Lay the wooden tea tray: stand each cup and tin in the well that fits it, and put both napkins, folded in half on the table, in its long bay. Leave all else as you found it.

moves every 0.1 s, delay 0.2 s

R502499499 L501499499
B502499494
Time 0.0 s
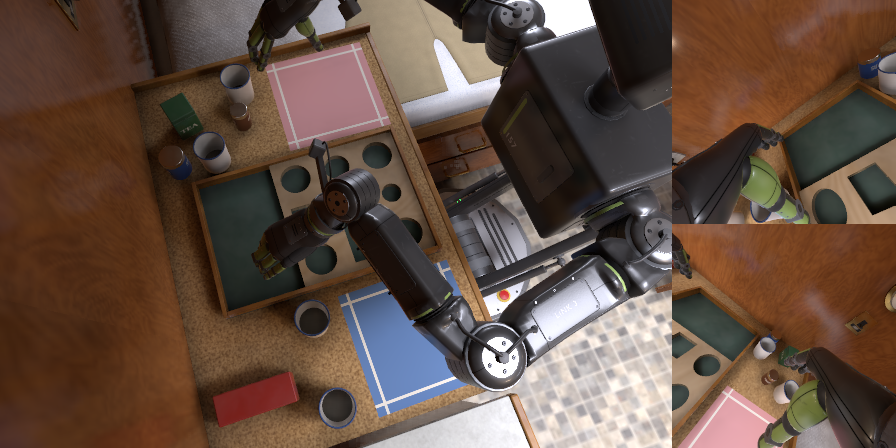C571 R481680400500600500405499467096t515488623i521606624m504606625r487607622l472604602e529680461 L482703311500600500594500534096t515512623i521394624m504394625r487393622l472396602e555668262

B507496480
R500499500 L501499500 B513493463
B517490449
B520489441
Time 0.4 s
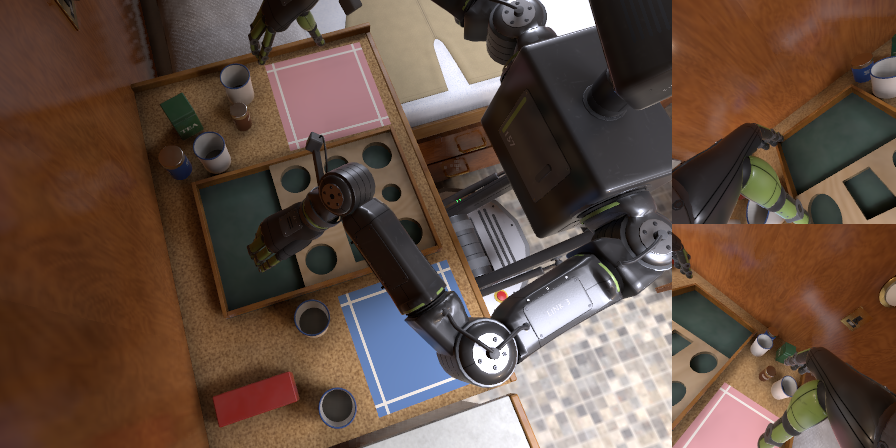C571 R481679408499600500404499473096t515488623i521606624m504606625r487607622l472604602e532680466 L477703319500600500596500529096t515512623i521394624m504394625r487393622l472396602e547668266

B520489441
B517490449
R504497498 B511493464
B505497483
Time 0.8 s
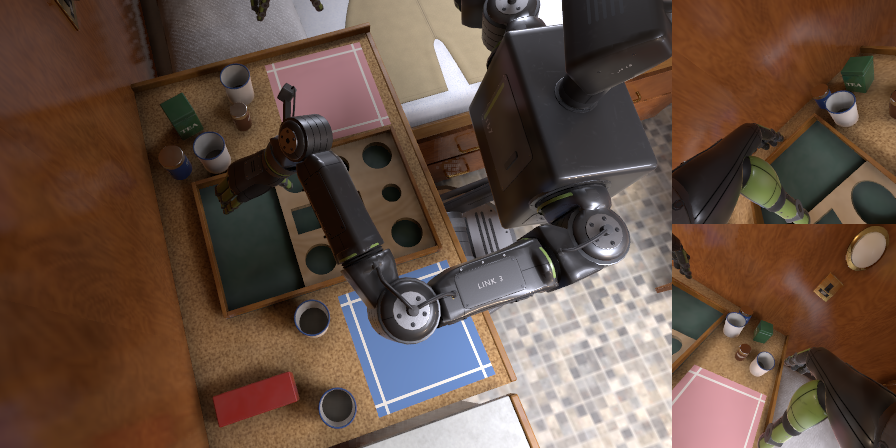C571 R481680433500600499401500490096t515488623i521606624m504606625r487607622l472604602e542680481 L462703346500600500599500512096t515512623i521394624m504394625r487393622l472396602e523668281

hold
hold
hold
hold
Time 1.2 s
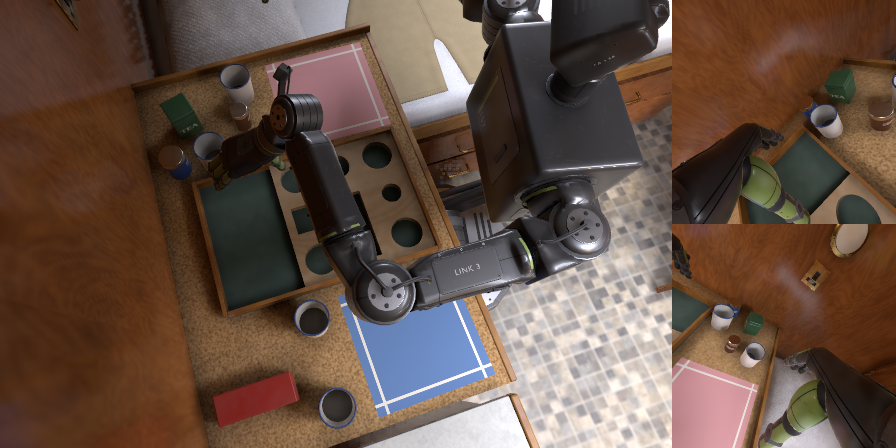C571 R483679436499600500400499493096t515488623i521606624m504606625r487607622l472604602e544680483 L461703350500600500600500509096t515512623i521394624m504394625r487393622l472396602e519668283

hold
hold
hold
hold
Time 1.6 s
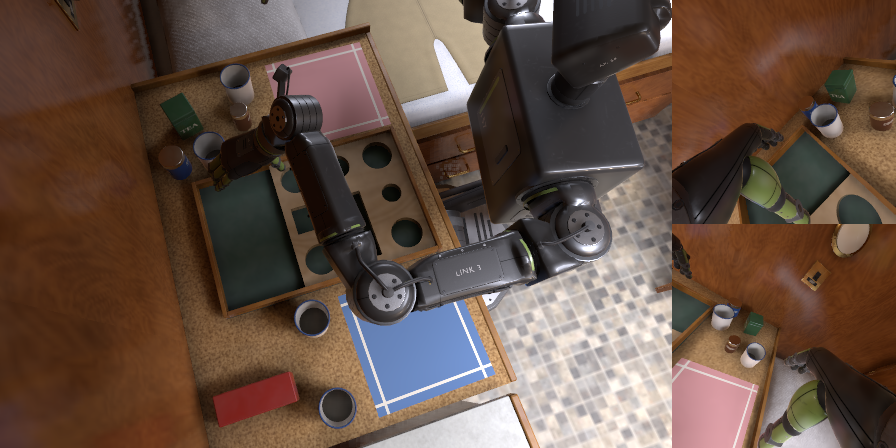C571 R482680437500600499400500493096t515488623i521606624m504606625r487607622l472604602e544680483 L461703351500600500600500509096t515512623i521394624m504394625r487393622l472396602e519668284

hold
hold
L501500500
L503501501502500499500
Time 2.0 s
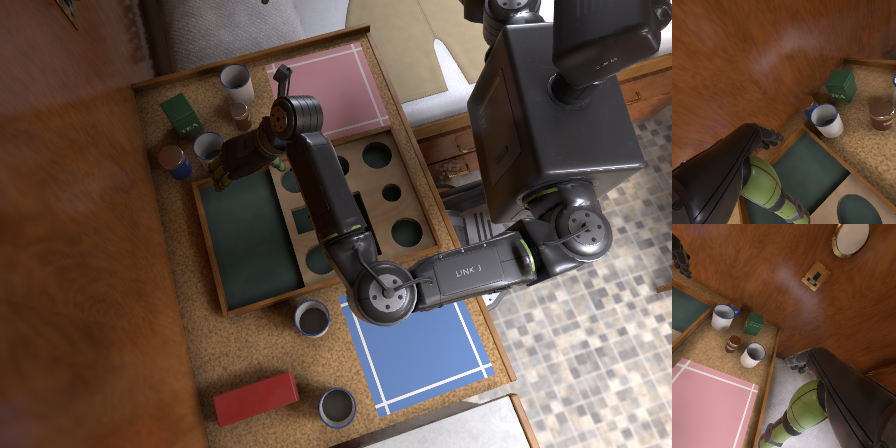C571 R482680436500600500400499493096t515488623i521606624m504606625r487607622l472604602e544680483 L461703350500600500600500509096t515512623i521394624m504394625r487393622l472396602e519668284

L505502503506499497500e501499497
L506503505509498496500e501500496
L509504507512498494500e502499494
L512506511515497492500e502499494
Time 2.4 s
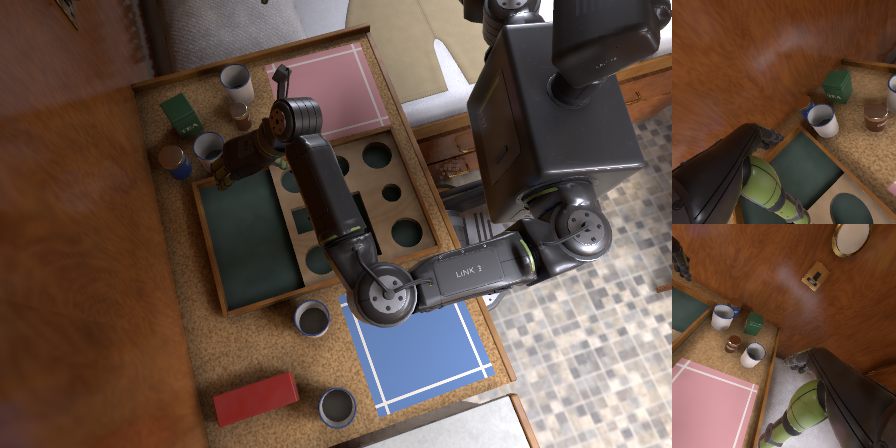C571 R482680436500600500400500493096t515488623i521606624m504606625r487607622l472604602e544680483 L462704352503600508599496510096t515512623i521394624m504394625r487393622l472396602e520669283

L514505512518495490500e503500491
L516503514521493488500e504499489
L517502515523491485500e504500489
L519498516526489483500e505501487
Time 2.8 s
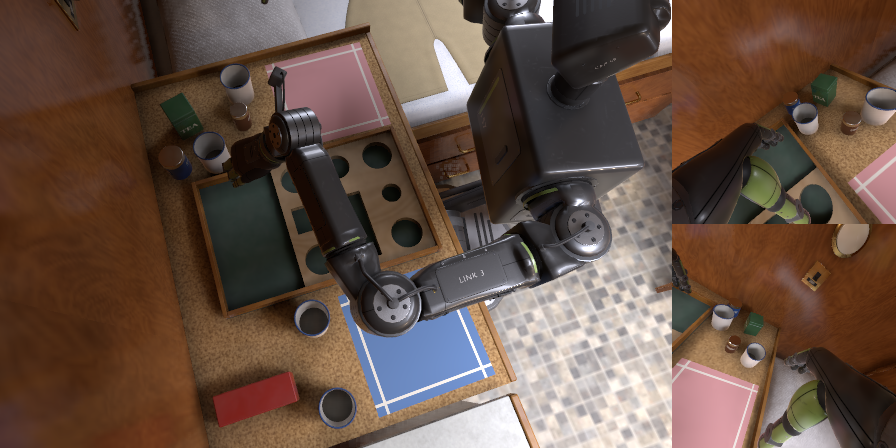C571 R482680436500600500400499493096t515488623i521606624m504606625r487607622l472604602e544680483 L468707359516593534597478514096t515512623i521394624m504394625r487393622l472396602e521668278

L519493516528487480500e506502485
L518488515530484477500e507501484
L516483513531481474500e508501483
L512479510532479471500e510500481
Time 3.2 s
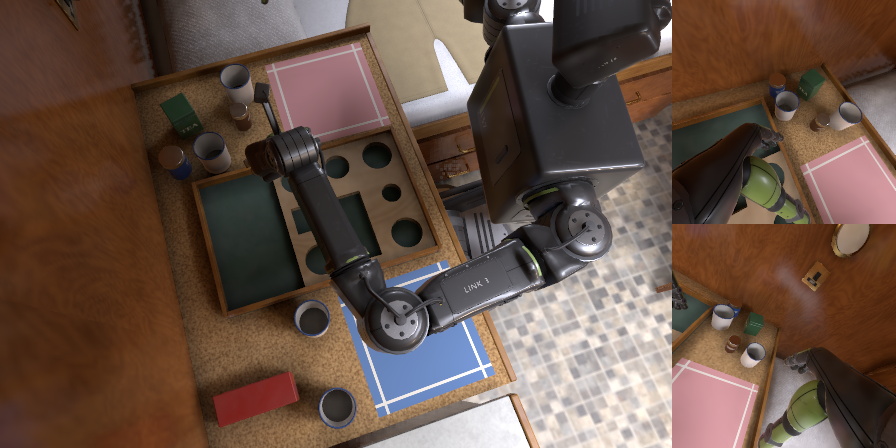C571 R482680436500600500400499493096t515488623i521606624m504606625r487607622l472604602e544680483 L476703368528563572582445516096t515512623i521394624m504394625r487393622l472396602e524668272

L506473506533477468500e510500482
L499469500534475465500e512501480
L493468494534473462500e512501481
L485470486533471460500e512502482
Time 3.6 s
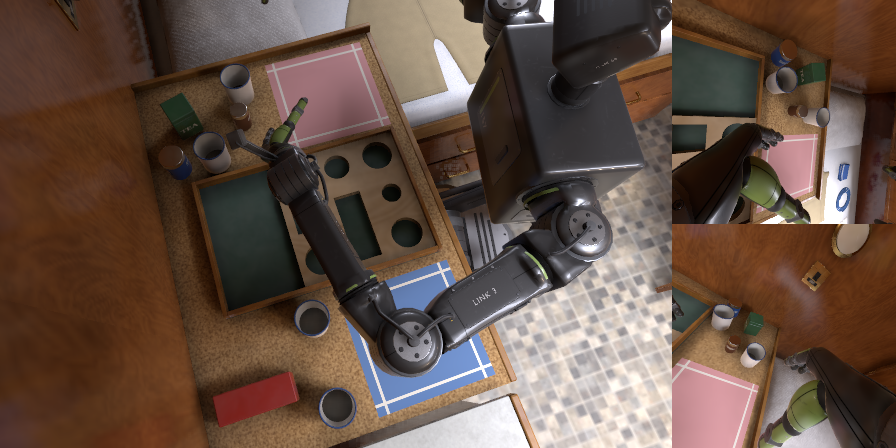C571 R482680436500600500400499493096t515488623i521606624m504606625r487607622l472604602e544680483 L478691372514508599543410501096t515512623i521394624m504394625r487393622l472396602e529668264

L479473479533471459500e512502483
L473478471533470458500e513502483
L470485463533470458500e514501483
L469493457533470458500e515502483
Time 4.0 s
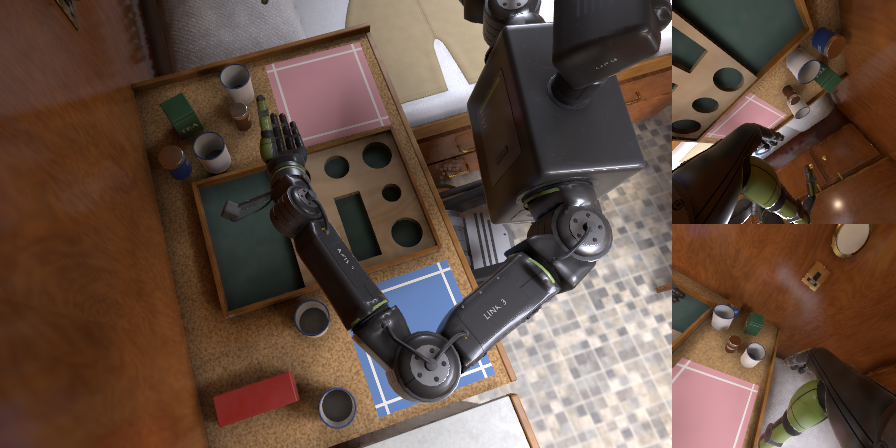C571 R482680436500600500400500493096t515488623i521606624m504606625r487607622l472604602e544681483 L466678363460466585493409460096t515512623i521394624m504394625r487393622l472396602e534668256

L470501452532470458500
L473510449532471459500
L478517447531471461500
L484524448529472463500
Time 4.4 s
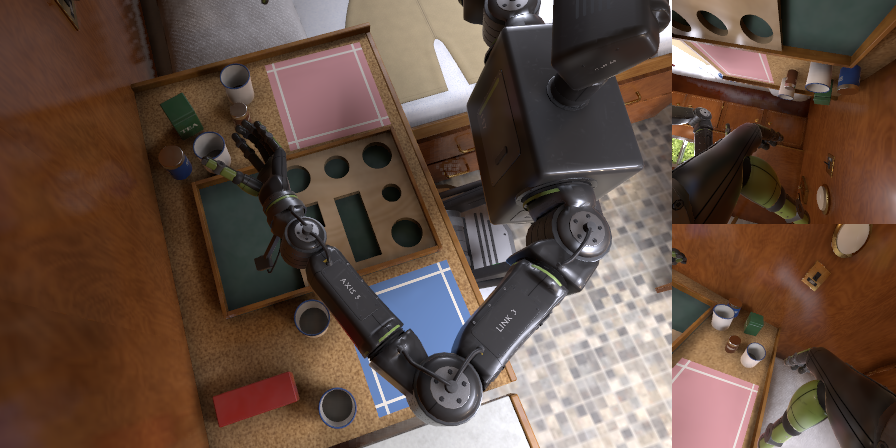C571 R482680436500600500400499493096t515488623i521606624m504606625r487607622l472604602e544681483 L451679341410476538477452415096t515512623i521394624m504394625r487393622l472396602e541669249

L489527450527473466500
L495530453525474468500
L500531456523476471500e511503491
L505530461521477474500
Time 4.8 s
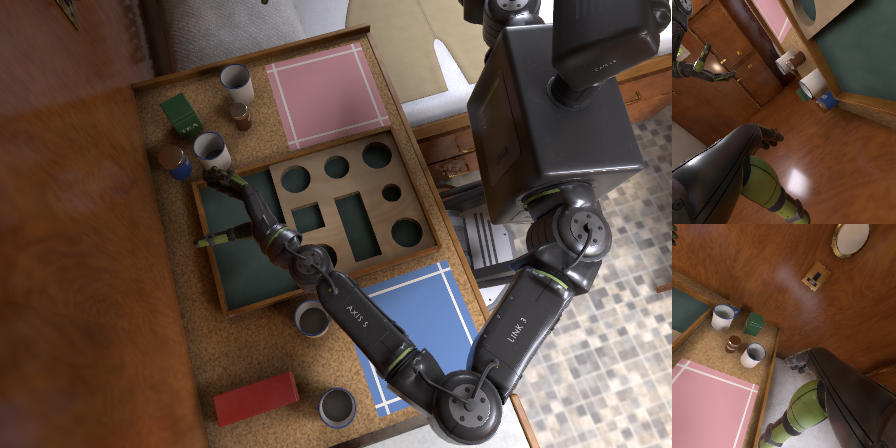C571 R482680436500600500400500493096t515488623i521606624m504606625r487607622l472604602e544681483 L446693317402520496504499400096t515512623i521394624m504394625r487393622l472396602e547669244

L508529467518479477500
L510527472516482480500
L511521477513484483500
L511517482510487487500
